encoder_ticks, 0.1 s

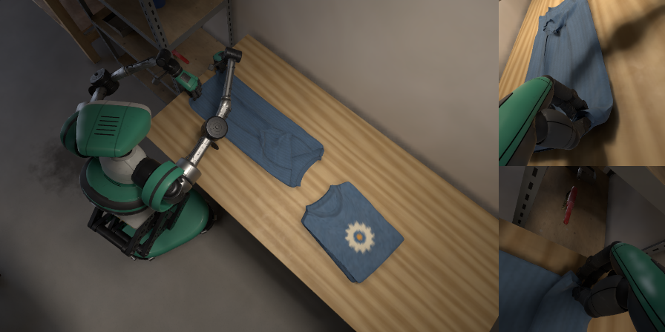R joints 109 4 -64 32 90 -77 -43, 726 -10 841, -3 -5 -100, 37 93 -6, 0, tips 16 43 122, 22 59 126, 4 58 125, -12 53 122, -28 53 109. L joints 88 36 -54 101 94 -79 -27, 533 24 842, -1 -5 -100, -9 100 -5, 0, tips 17 -48 121, 22 -61 126, 4 -57 125, -13 -53 122, -28 -55 109. Torso joints 91. Base. Camera 52 -612 2077, 26 17 -95, 55 -84 0
3283,2093,1319,2411,3069,1171,1557,0,16,43,122,22,59,126,4,58,125,-12,53,122,-28,53,109,3044,2454,1438,3196,3113,1145,1746,0,17,-48,121,22,-61,126,4,-57,125,-13,-53,122,-28,-55,109,91,0,0,2048

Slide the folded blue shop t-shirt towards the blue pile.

3287,2122,1332,2449,3072,1161,1568,0,22,80,99,19,32,113,5,45,119,-12,52,121,-28,53,109,3075,2428,1435,3183,3112,1121,1771,0,22,-81,98,19,-34,114,5,-45,119,-13,-53,122,-28,-54,109,91,0,0,2048
